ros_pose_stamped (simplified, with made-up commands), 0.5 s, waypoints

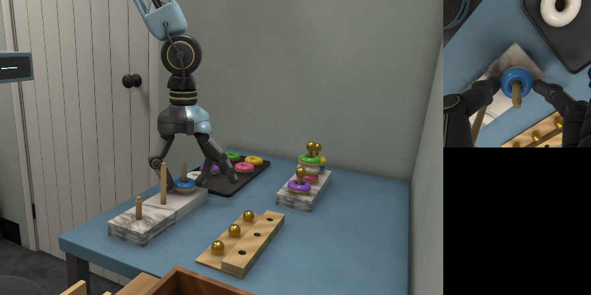R 717 78 60, 3 2 -100, 82 57 4, 47, tips 0 -37 176, 30 109 169, 0 33 178, -30 107 169. Camera 1001 -638 367, -26 92 -28, 96 28 5
pose: {position: {x: 0.7169, y: 0.0777, z: 0.0604}, orientation: {x: 0.464, y: 0.886, z: 0.016, w: 0.009}}
gripper: {position: 0.0474}
thumb: {thumb_x: 0.0000, thumb_y: -0.0372, thumb_z: 0.1759}
index: {index_x: 0.0303, index_y: 0.1085, index_z: 0.1692}
middle: {middle_x: 0.0000, middle_y: 0.0335, middle_z: 0.1780}
ring: {ring_x: -0.0303, ring_y: 0.1074, ring_z: 0.1694}

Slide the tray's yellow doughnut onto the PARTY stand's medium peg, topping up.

pose: {position: {x: 0.7157, y: 0.0767, z: 0.0567}, orientation: {x: 0.464, y: 0.886, z: 0.017, w: 0.010}}
gripper: {position: 0.0580}
thumb: {thumb_x: 0.0000, thumb_y: -0.0437, thumb_z: 0.1759}
index: {index_x: 0.0303, index_y: 0.1108, index_z: 0.1673}
middle: {middle_x: 0.0000, middle_y: 0.0397, middle_z: 0.1781}
ring: {ring_x: -0.0303, ring_y: 0.1104, ring_z: 0.1674}
